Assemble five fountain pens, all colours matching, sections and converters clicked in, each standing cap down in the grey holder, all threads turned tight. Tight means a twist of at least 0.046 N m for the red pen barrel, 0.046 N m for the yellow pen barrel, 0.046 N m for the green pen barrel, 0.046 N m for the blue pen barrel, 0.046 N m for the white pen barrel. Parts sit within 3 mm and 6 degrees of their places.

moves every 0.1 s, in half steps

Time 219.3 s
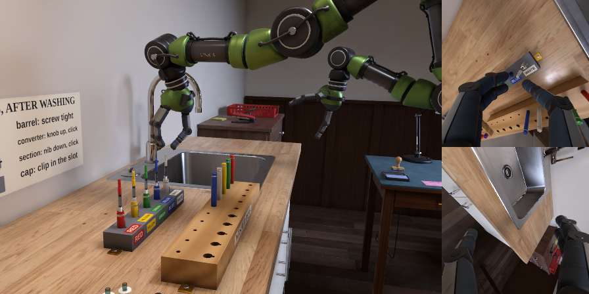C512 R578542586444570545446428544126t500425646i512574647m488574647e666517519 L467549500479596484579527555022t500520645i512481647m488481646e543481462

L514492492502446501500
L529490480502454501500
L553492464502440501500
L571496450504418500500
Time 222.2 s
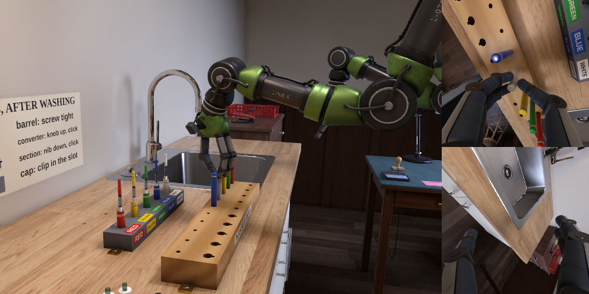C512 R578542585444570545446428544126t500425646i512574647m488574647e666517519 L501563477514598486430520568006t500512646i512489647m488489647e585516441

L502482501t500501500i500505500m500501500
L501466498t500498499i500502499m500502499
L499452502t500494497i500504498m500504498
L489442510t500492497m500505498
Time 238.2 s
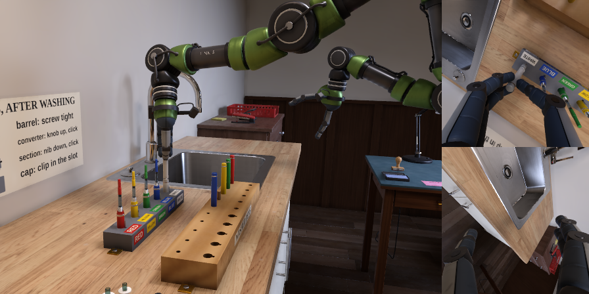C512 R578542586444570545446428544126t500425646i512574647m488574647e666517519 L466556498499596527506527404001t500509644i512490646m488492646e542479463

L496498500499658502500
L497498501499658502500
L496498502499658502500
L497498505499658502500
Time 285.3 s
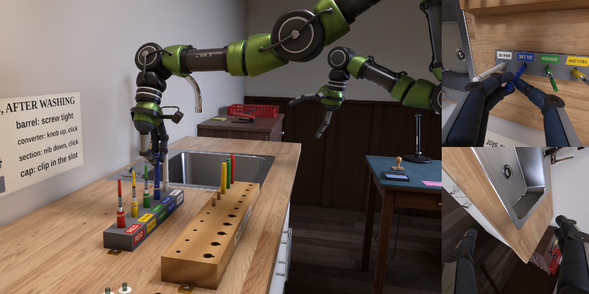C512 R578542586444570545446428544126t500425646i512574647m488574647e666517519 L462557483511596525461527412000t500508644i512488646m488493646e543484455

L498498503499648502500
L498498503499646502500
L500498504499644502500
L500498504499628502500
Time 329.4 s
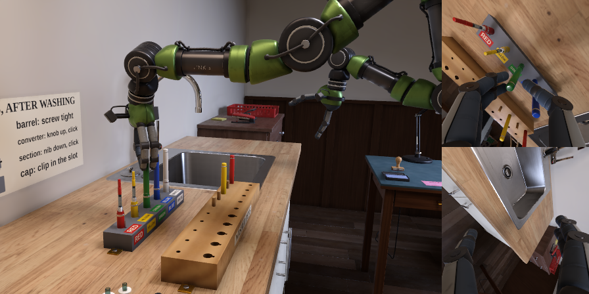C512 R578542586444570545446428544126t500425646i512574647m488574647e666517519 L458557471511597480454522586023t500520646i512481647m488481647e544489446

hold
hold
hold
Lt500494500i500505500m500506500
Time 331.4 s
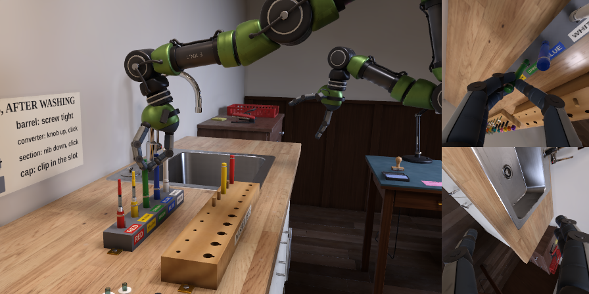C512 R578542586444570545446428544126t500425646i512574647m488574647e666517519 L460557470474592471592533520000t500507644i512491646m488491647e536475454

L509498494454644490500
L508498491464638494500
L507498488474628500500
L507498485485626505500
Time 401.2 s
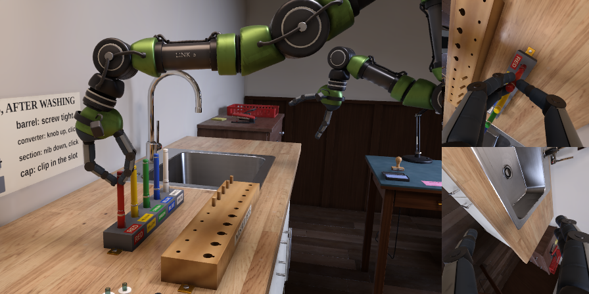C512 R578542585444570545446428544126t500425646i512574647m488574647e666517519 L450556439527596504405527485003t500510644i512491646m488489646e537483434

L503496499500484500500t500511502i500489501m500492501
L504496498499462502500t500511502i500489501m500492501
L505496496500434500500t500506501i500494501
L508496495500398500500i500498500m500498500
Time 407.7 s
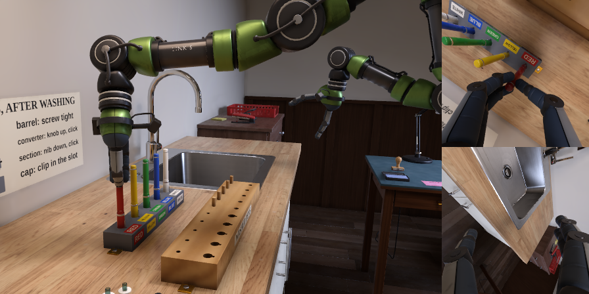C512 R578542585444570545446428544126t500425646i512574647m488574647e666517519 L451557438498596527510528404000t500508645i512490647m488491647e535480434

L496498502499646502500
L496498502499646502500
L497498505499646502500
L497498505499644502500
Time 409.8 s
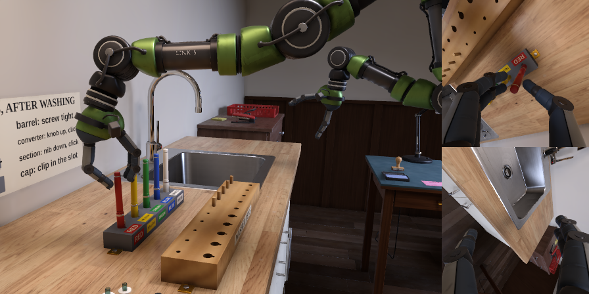C512 R578542585444570545446428544126t500425646i512574647m488574647e666517519 L450556438522596516423527443025t500521645i512479647m488478646e537483434

L509498494500356500500i500502500m500502500
L509498496498354499500m500502500
L510498499498352499500
L512498500498352499500
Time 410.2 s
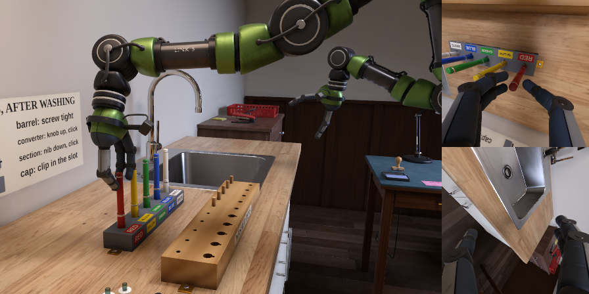C512 R578542585444570545446428544126t500425646i512574647m488574647e666517519 L451556438503596527489528405023t500521645i512480646m488480646e536481434

L512498500498352499500
L511496502498354499500
L510496504498354499500
L510496504500354500500
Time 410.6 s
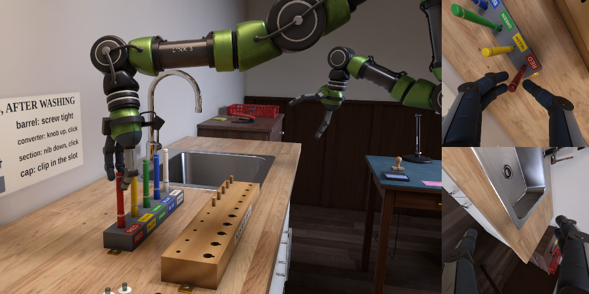C512 R578542585444570545446428544126t500425646i512574647m488574647e666517519 L452556438483596521563527427023t500521645i512480646m488480646e535480434

L508498505500352500500
L508498505499352497500
L505498508500352496500
L503496507504354493500
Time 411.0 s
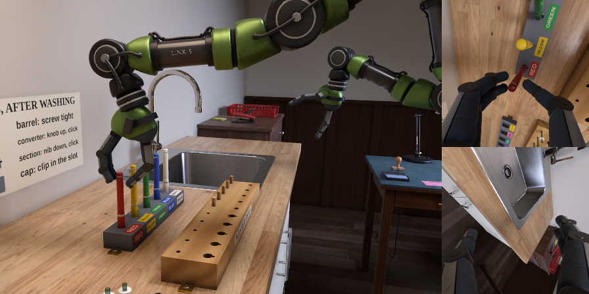C512 R578542585444570545446428544126t500425646i512574647m488574647e666517519 L452556439474596501596526497023t500521645i512480646m488480646e534478434

L501496506510354492500
L501496503515354488500
L501496503518352486500
L499496502516352486500
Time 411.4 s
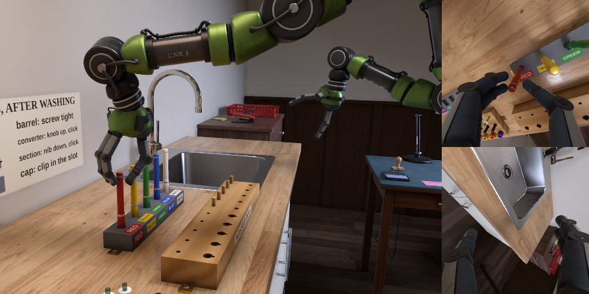C512 R578542586444570545446428544126t500425646i512574647m488574647e666517519 L451556440484598488568519571023t500521645i512480646m488480646e532475431

L499496502510352487500
L499498502500354493500
L498498503490356496500
L499498506485372498500
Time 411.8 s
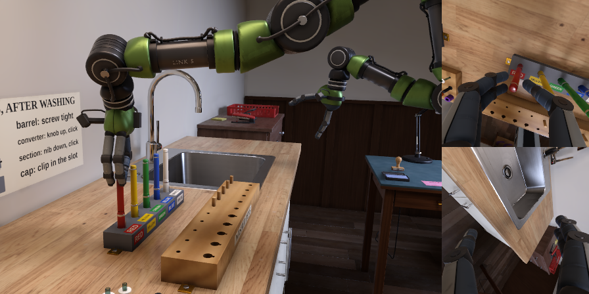C512 R578542585444570545446428544126t500425646i512574647m488574647e666517519 L451556440502599484494516598023t500521645i512480646m488480646e536482430

L497498505485394498500
L500498504491430499500
L502498501496464500500
L503498499
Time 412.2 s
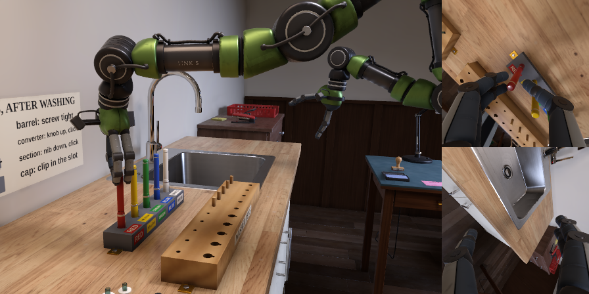C512 R578542586444570545446428544126t500425646i512574647m488574647e666517519 L450556440512597481450523584023t500521645i512480646m488480646e538485432

hold
hold
hold
Lt500495500i500505500m500504500
L504498500500498500500
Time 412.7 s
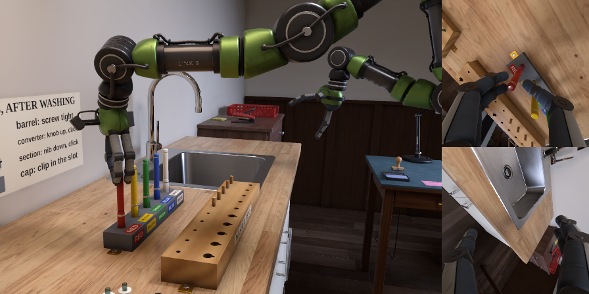C512 R578542585444570545446428544126t500425646i512574647m488574647e666517519 L450556440512597481449523583022t500520645i512481646m488481646e538485432

Lm500504500
L503498499498496499500t500495500i500505500m500504500
Lt500495500i500505500m500504500
L503498499500502500500t500495500i500505500m500504500
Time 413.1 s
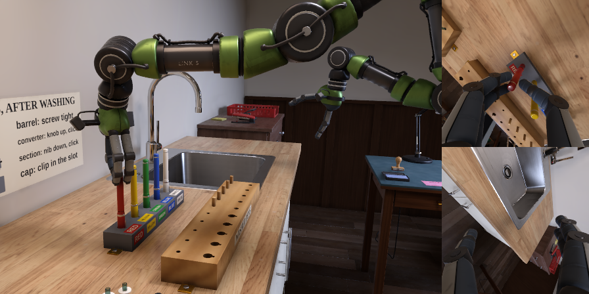C512 R578542585444570545446428544126t500425646i512574647m488574647e666517519 L450556440513597480448523582010t500514645i512487647m488486646e538484433

L504498500503526502500t500495500i500505500m500505500
L507498500510556504500t500495500i500505500m500505500
L510498499515592502500t500501500i500505500m500499500
L510498499517618499500i500506500m500499500
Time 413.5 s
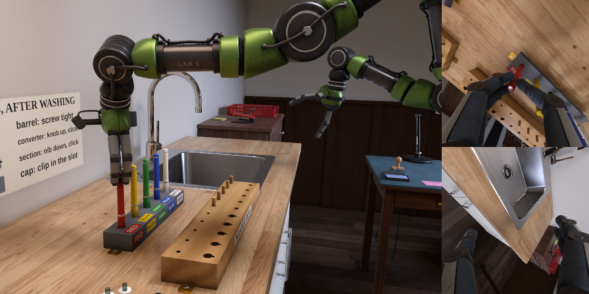C512 R578542586444570545446428544126t500425646i512574647m488574647e666517519 L451556440507598481469520593004t500511646i512490647m488489647e538484431

L510500499509634501500t500493497i500505498m500505498
L509500501498638503500t500487495i500508496m500510497
L512500503481638505500t500486494m500511496
L511498505464638501500m500512496
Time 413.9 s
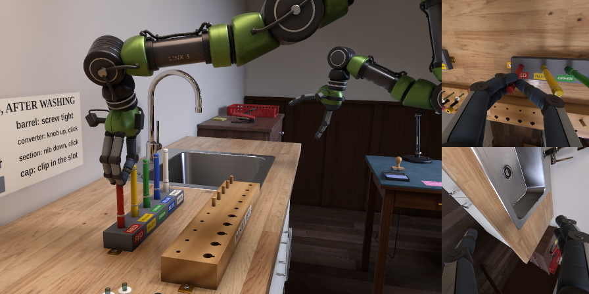C512 R578542585444570545446428544126t500425646i512574647m488574647e666517519 L451557440492598482541520589000t500508645i512495646m488488647e532476431

L513500506453636497500t500489495m500514494
L510498504448636493500t500488495i500506497m500516493
L509498501452634487500t500486494i500508496m500515494
L508498498455634481500
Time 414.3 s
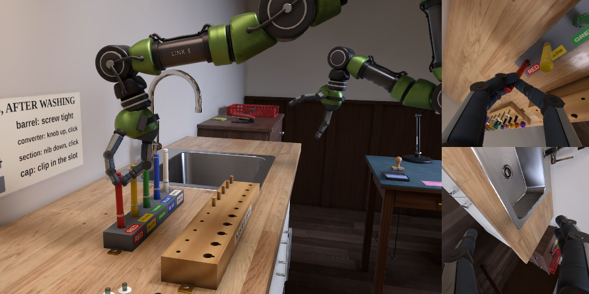C512 R578542586444570545446428544126t500425646i512574647m488574647e666517519 L452557440475592470590534528000t500507644i512496645m488487648e532475440

L508498495462622486500
L510498492469610493500
L511498490476602501500
L507498488482612506500
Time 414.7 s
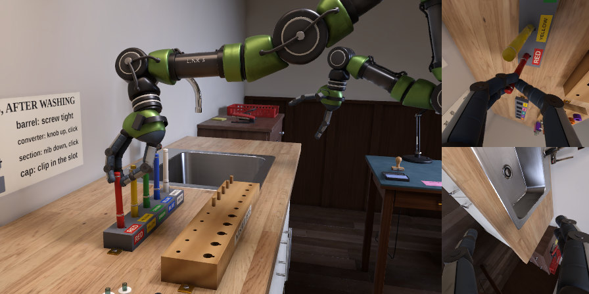C512 R578542586444570545446428544126t500425646i512574647m488574647e666517519 L452557440461589475588528461000t500507644i512497644m488485649e542488443

L504498486490626505500
L501498484495640504500
L501498484498644503500
L497498486497646505500
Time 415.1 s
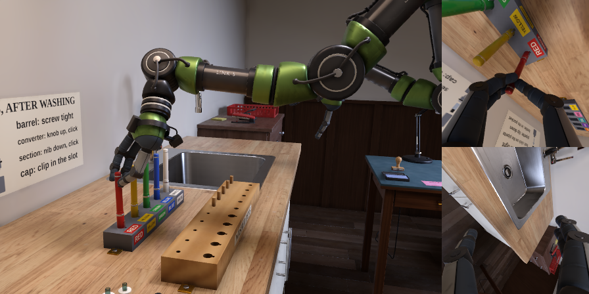C512 R578542586444570545446428544126t500425646i512574647m488574647e666517519 L452557439452587507538528412000t500507644i512495645m488485649e558503437

L493498489497646505500
L493496493498648503500t500489494i500503499m500518491
L492496495498648503500t500491495i500503498
L492496497500648504500t500489495i500502499m500518492
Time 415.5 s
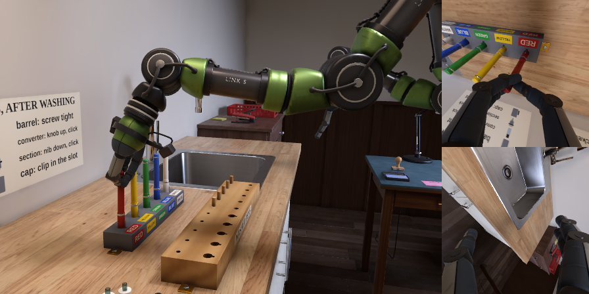C512 R578542585444570545446428544126t500425646i512574647m488574647e666517519 L451557438472587540461528412000t500504643i512501642m488486648e560505430

L491496499501642506500
L492496502502626504500
L494496506502602504500t500489495i500505499m500516493
L499496506502566504500
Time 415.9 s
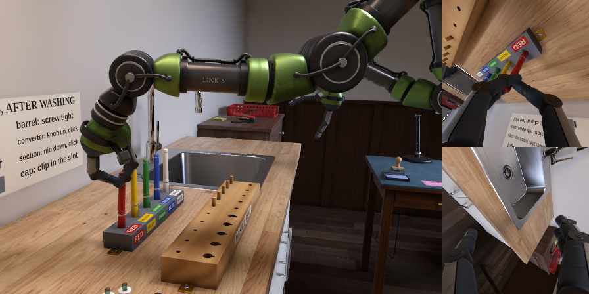C512 R578542585444570545446428544126t500425646i512574647m488574647e666517519 L450557437505587549412527460000t500503643i512502642m488486648e549496424

hold
hold
hold
Lt500490495m500516493
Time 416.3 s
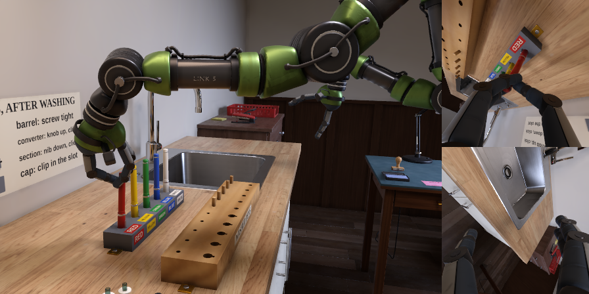C512 R578542585444570545446428544126t500425646i512574647m488574647e666517519 L450557438511587548407526474000t500503643i512502642m488487648e546493423

hold
Lt500495498i500501500m500508497
L505496503t500501500i500499500m500499500
Lt500502500i500498500m500498500
Lt500503500i500496500m500497499
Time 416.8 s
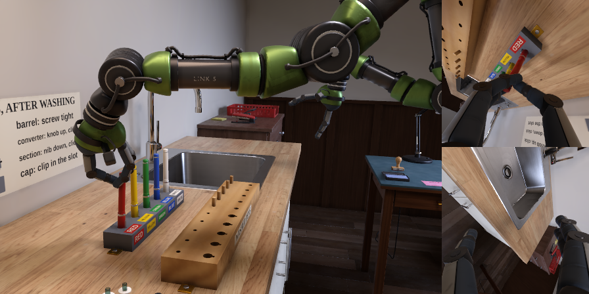C512 R578542585444570545446428544126t500425646i512574647m488574647e666517519 L450557438511587548407526474000t500505643i512502642m488485649e546493423

Lt500504500i500495501m500496499
L506494501t500510501i500486503m500492499
L506494501500498500500t500513502i500482504m500492498
Lt500513503i500481505m500494498
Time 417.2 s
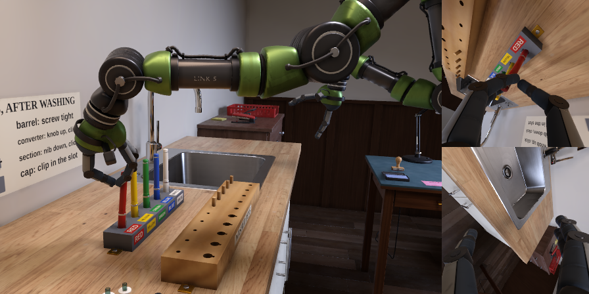C512 R578542585444570545446428544126t500425646i512574647m488574647e666517519 L450557438511587548407526473010t500514644i512497641m488478647e546493423

L505496503500496500500t500508502i500480506m500497498
L505496503501492498500i500479507
L510496504501474498500i500476507m500501499
L512496503501450498500i500474507m500503499
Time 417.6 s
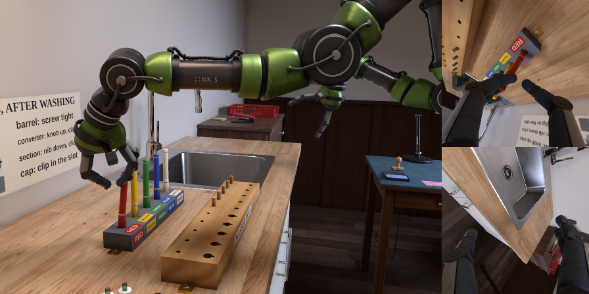C512 R578542585444570545446428544126t500425646i512574647m488574647e666517519 L449557437507587549410526466019t500519645i512494642m488474647e547494423

L516496505501416498500i500472507m500505499
L520496505501386498500i500469507m500507499
L522498509500364500500i500466508m500508499
L519498512500354500500i500466507m500509498
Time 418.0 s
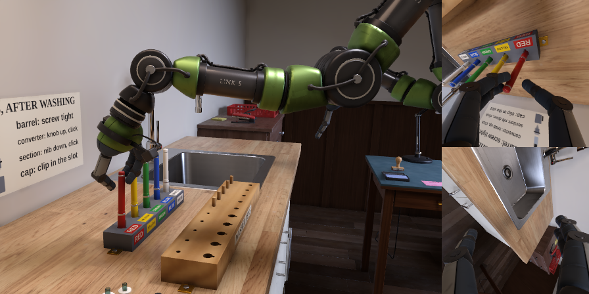C512 R578542585444570545446428544126t500425646i512574647m488574647e666517519 L452557437478587545446528421027t500520645i512474648m488478646e558504427

L513498513499350502500i500478504
L507498507497350501500i500509498m500502500
L507500504497362501500i500518497m500500501
L505498503497380501500i500517497
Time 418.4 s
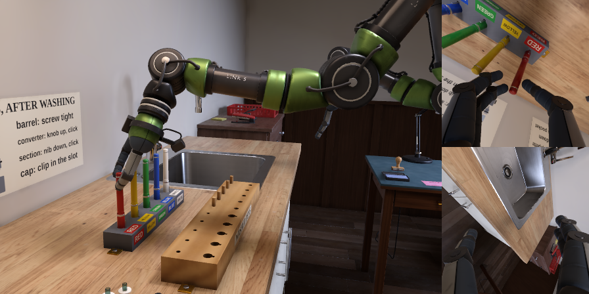C512 R578542586444570545446428544126t500425646i512574647m488574647e666517519 L452557439453587515521527406025t500520645i512474648m488481646e561506435

L504496500497414501500
Li500505499
L504496500500480500500i500502500
hold
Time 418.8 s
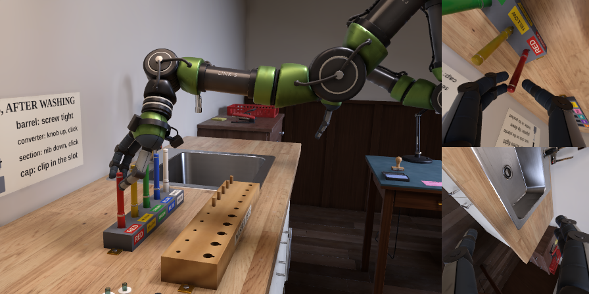C512 R578542585444570545446428544126t500425646i512574647m488574647e666517519 L452557438450587500547526416022t500520645i512480646m488481646e557502439

hold
hold
hold
hold
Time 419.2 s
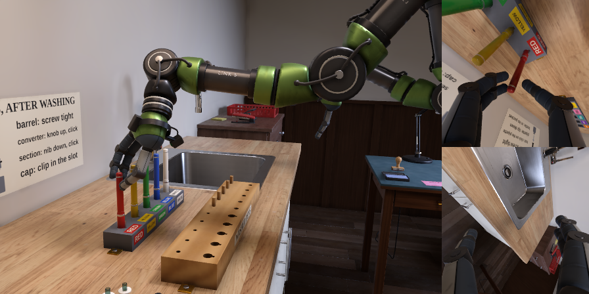C512 R578542585444570545446428544126t500425646i512574647m488574647e666517519 L452557438450587500547527416022t500520645i512481647m488481646e557502439

L500498500
L498500499
hold
hold
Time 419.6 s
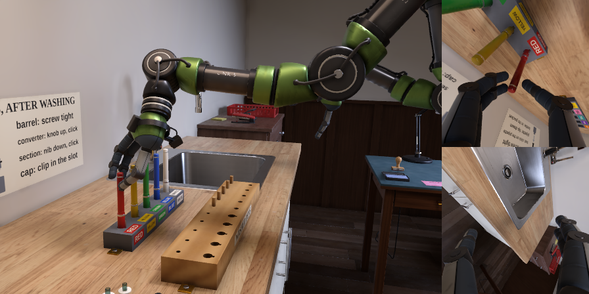C512 R578542586444570545446428544126t500425646i512574647m488574647e666517519 L452557438450587500547527416022t500520645i512481647m488481646e557502439

hold
hold
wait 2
Lt500496500i500505500m500504500
L503498499500498500500
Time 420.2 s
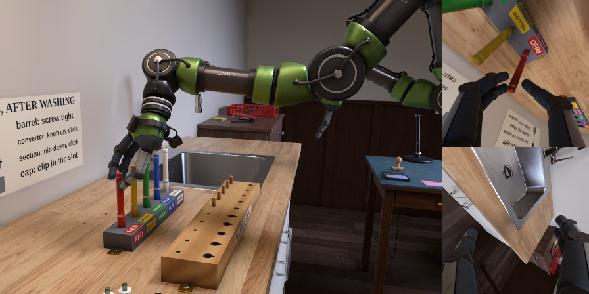C512 R578542585444570545446428544126t500425646i512574647m488574647e666517519 L452557438450587500547527416019t500518645i512482647m488482646e557502439

Lt500496500i500505500m500504500
L503498499500496500500t500496500i500505500m500504500
Lt500496500i500505500m500504500
L503496499500502500500t500496500i500505500m500504500
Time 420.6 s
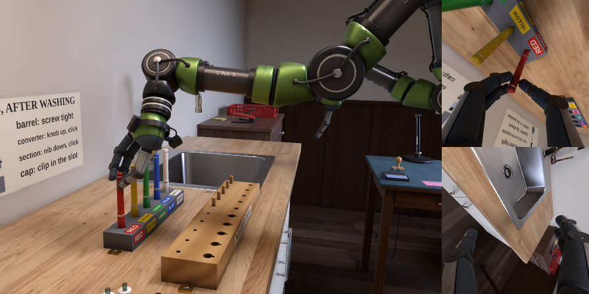C512 R578542585444570545446428544126t500425646i512574647m488574647e666517519 L452557438450587499548527417009t500513645i512488647m488487646e556502439

L501498498500528500500t500496500i500505500m500504500
L500498496500560500500t500501500i500501500m500505500
L498500492500598500500t500501500m500505500
L496500491500626500500t500494498i500505498m500503499
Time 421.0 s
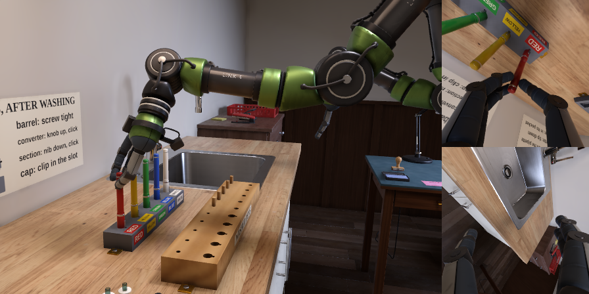C512 R578542586444570545446428544126t500425646i512574647m488574647e666517519 L451557438454587517517527405007t500514646i512489647m488491647e560504436

L495500490500644500500t500487495i500510496m500506497
L492500490501652503500t500482492i500514494m500508495
L491498492501652503500i500515494m500508496
L489498495500648504500i500516493m500508496
